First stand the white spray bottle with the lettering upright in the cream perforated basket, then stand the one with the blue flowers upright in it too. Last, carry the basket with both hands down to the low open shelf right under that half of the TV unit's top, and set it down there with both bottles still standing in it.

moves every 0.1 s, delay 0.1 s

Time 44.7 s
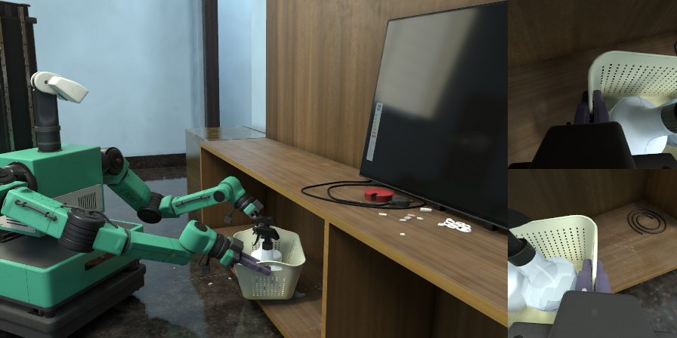C512 R511637557585550514500527404003e396591516 L521638627569569481500473404003e408616647

R502511504 L502511504
R500510502 L500510501
R499506501 L500506500
hold
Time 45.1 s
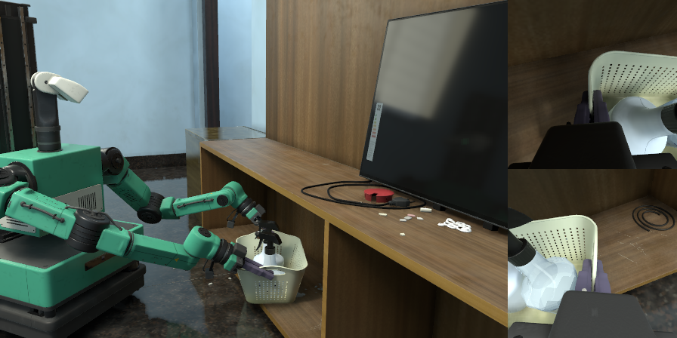C512 R513643559585550514501527404003e395594524 L522644629570569481501473404003e408617646

R499500500
hold
R499500500501498500533
hold
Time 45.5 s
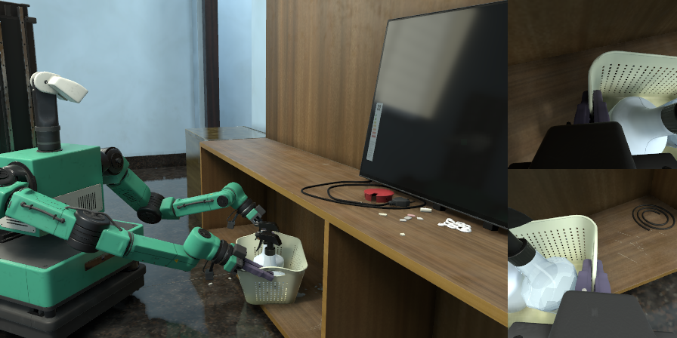C512 R513643559585550514500527404003e395595524 L522644629570569481501473404003e408617646

hold
hold
R499499501
R493495499 L499500499
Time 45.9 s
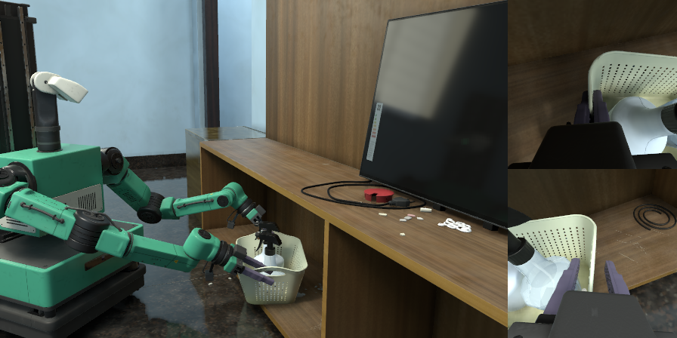C512 R513643559585550516502527404036e395595523 L522644630570569481500473404003e408617646

R484491497e499494468 L499499499
R475485495
R468481494
R462481493 L501499501499497500500
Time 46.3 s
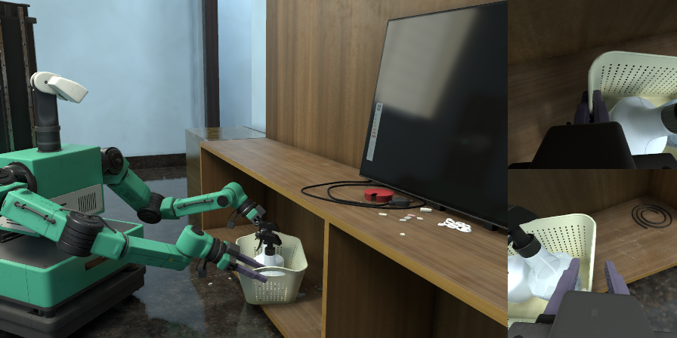C512 R506640558585550516502527404036e394593511 L522644630570569481501473404003e408617646

R459485493 L502499504499495500500
R458491492e482496466 L505499508500492500500
R460496492e482498472 L507499510500490500500
R468499494e485500480 L507499510499488500500
